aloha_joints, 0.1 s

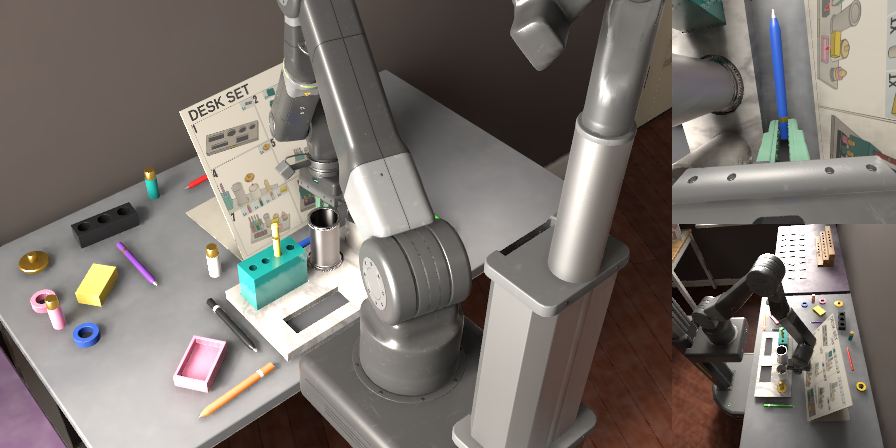R joints 16 58 92 8 41 -111, 462 -157 816, -15 14 -98, 99 -1 -15, 10. Torso joints 528. Base. Camera -517 577 1926, 59 -45 -67, -62 -78 -2
[0.271, 1.017, 1.599, 0.144, 0.714, -1.942, 0.09, 0.528, 0.000, 0.000, 0.000]

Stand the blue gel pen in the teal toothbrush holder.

[0.270, 0.982, 1.607, 0.140, 0.740, -1.936, 0.00, 0.528, 0.000, 0.000, 0.000]
